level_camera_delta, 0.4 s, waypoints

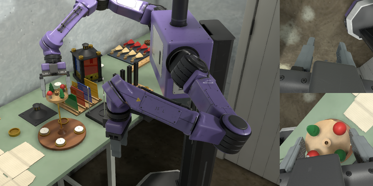R -324 760 1139, 12 82 -56, -98 0 -22, 88. L -50 716 775, 0 100 0, 29 0 96, 46. Base. Camera 986, 1 55 83, 100 -2 0

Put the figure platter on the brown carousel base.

R498509502500499500490 L500500500 B500500500
